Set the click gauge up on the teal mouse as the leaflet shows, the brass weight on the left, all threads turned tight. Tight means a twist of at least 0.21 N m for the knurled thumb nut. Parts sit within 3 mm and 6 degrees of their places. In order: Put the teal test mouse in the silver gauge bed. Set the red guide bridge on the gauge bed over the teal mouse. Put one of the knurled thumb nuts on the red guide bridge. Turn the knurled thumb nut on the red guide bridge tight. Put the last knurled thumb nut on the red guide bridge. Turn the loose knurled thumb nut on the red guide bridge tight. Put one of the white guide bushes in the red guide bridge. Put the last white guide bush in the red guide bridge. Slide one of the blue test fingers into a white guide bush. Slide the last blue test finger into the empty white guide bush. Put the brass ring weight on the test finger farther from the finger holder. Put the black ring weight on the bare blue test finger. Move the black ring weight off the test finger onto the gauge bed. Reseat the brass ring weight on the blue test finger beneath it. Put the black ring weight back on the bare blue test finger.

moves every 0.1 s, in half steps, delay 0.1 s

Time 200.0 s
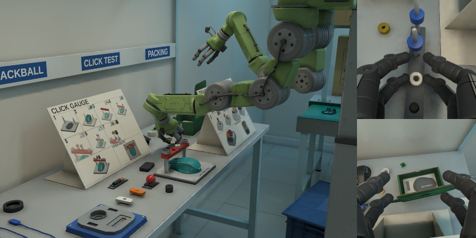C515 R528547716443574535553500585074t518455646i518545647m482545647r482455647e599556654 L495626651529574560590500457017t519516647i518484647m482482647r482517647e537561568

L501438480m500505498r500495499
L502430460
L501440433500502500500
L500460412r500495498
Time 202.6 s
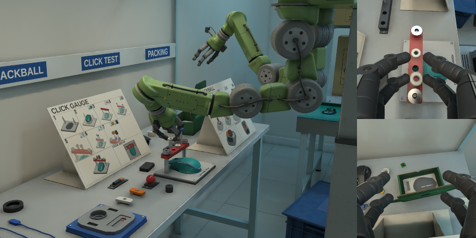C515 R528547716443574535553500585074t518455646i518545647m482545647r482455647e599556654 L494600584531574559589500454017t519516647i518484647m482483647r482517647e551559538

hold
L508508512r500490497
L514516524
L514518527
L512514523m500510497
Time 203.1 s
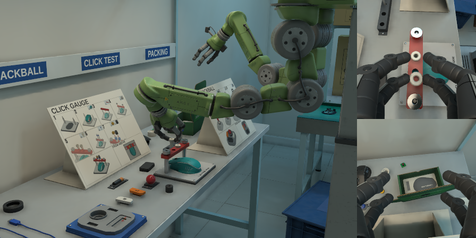C515 R528547716443574535553500585074t518455646i518545647m482545647r482455647e599556654 L495602587531574559589500454017t519516647i518484647m482483647r482517647e552561539

L510514513
L505514504r500490497
L501512498
L501510498
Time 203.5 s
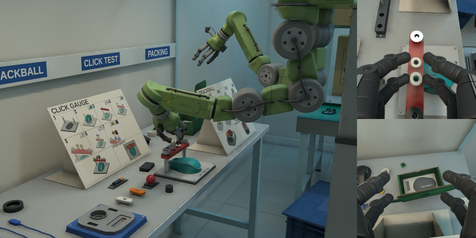C515 R528547716443574535553500585074t518455646i518545647m482545647r482455647e599556654 L497606591531574559589500454017t519516647i518484647m482483647r482517647e553563540

L501506498
hold
Lm500511497
hold
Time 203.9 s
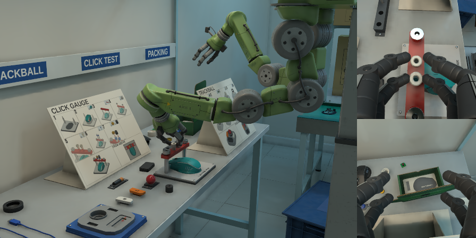C515 R528547716443574535553500585074t518455646i518545647m482545647r482455647e599556654 L496607591531574559589500454017t519516647i518484647m482483647r482516647e553564540

L501500498
L501508498m500511496
L501516498r500489496
L501518498
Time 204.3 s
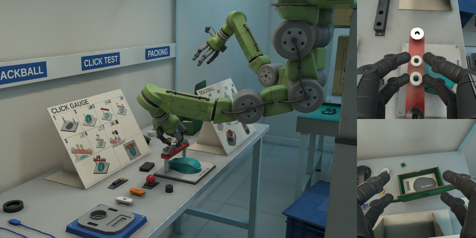C515 R528547716443574535553500585074t518455646i518545647m482545647r482455647e599556654 L496609591531574559589500454017t519516647i518484647m482483647r482517647e553565540

L503514500
L503506500m500511495
hold
hold
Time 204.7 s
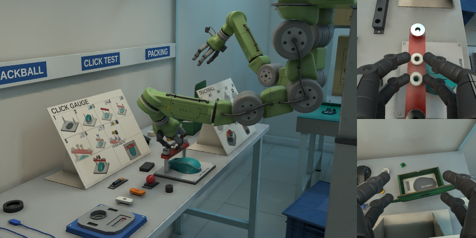C515 R528547716443574535553500585074t518455646i518545647m482545647r482455647e599556654 L496611591530574560589500454017t519516647i518484647m482484647r482516647e553565540

Lm500512496
Lt500503500i500497500m500509496r500492497
Lt500506500i500494500m500504497r500497497
Lm500503497r500498497
Lm500502497r500499498
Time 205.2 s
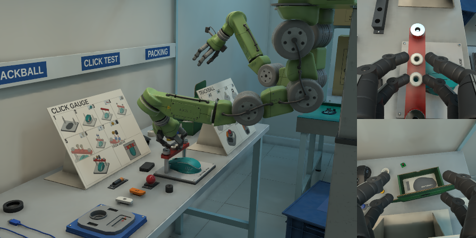C515 R528547716443574535553500585074t518455646i518545647m482545647r482455647e599556654 L496611591530574559589500454024t519520647i518480647m482483646r482517646e553565540

Lm500502498r500500499
Lm500501499
Lm500500501r500501500
Lm500499501r500501501
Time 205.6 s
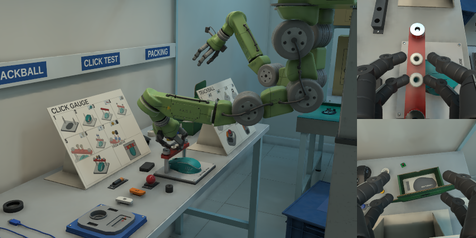C515 R528547716443574535553500585074t518455646i518545647m482545647r482455647e599556654 L496611591530574559589500454028t519522647i518478647m482482644r482518645e553565540

Lm500498501r500502501
Lm500497501r500503501
Lm500496501r500503501
Lm500496502
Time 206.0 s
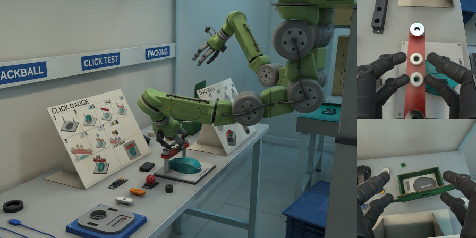C515 R528547716443574535553500585074t518455646i518545647m482545647r482455647e599556654 L497611591530574559589500454028t519522647i518478647m482482645r482521646e553565540

Lm500495502
L500492500t500502500i500498500m500496501r500503500
L502472501
L503454513i500498500r500502500
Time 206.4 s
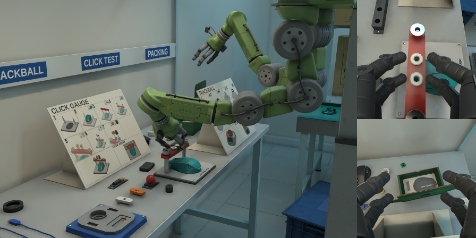C515 R528547716443574535553500585074t518455646i518545647m482545647r482455647e599556654 L496610591531574559589500454030t519523647i518477647m482477647r482523646e553565540

L503454549498500499500
L504464583
L505480605500498497500
Re499498502 L505492610500498497500e476506542
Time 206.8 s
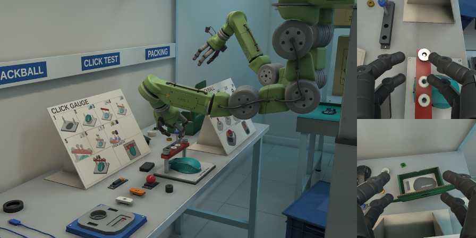C515 R528547716443574535553500585074t518455646i518545647m482545647r482455647e599556654 L497602606531575559589498455032t519524647i518476647m482475647r482524646e550561545

L505494610
L505494610500498497500
L505494610
L505496610
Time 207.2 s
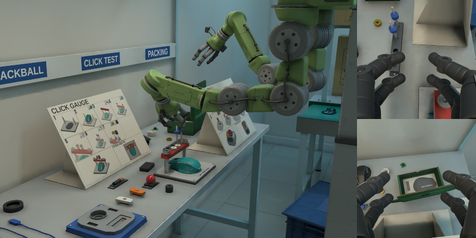C515 R528547716443574535553500585074t518455646i518545647m482545647r482455647e599555654 L498601628533575558589496455032t519524647i518476647m482475647r482524646e546561553

L505494610500498500500
L505498610
L505506608501496498500
L503516591
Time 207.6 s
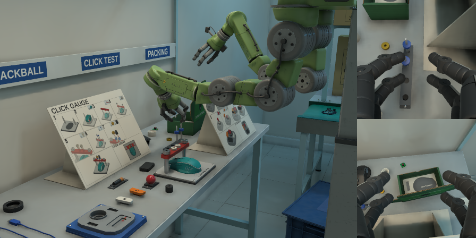C515 R528547716443574535553500585074t518455646i518545647m482545647r482455647e599555654 L499601652533575557589494455032t519524647i518476647m482475647r482524646e540557566

L502530551500498500500
L502536517
L500524500
hold
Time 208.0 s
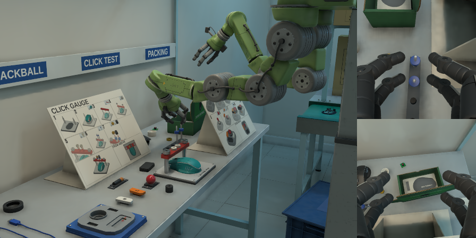C515 R528547717443574535553500585074t518455646i518545647m482545647r482455647e600555654 L499607662534575557590493456032t519524647i518476647m482475647r482524646e536555575

hold
hold
hold
L503514497502500501500
L501528496503500503500
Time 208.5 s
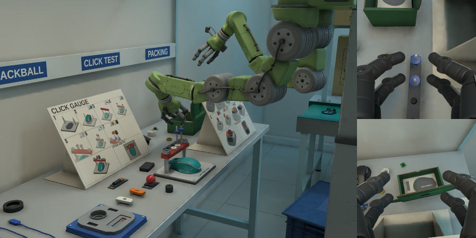C515 R528547716443574535553500585074t518455646i518545647m482545647r482455647e600555654 L499608662533575558590494456032t519524647i518476647m482475647r482524646e537556574

L501534496
L501534496
L503528497502500501500
L503520497
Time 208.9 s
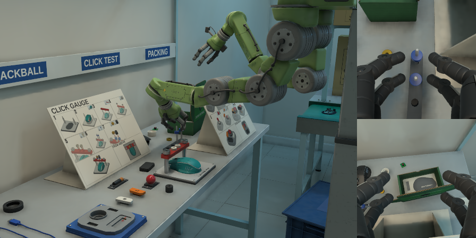C515 R528547716443574535553500585074t518455646i518545647m482545647r482455647e600555654 L499614662533574559590495456032t519524647i518476647m482475647r482524646e537559574

L503508497
L503502497
hold
Lt500497500i500503500m500503500r500498500
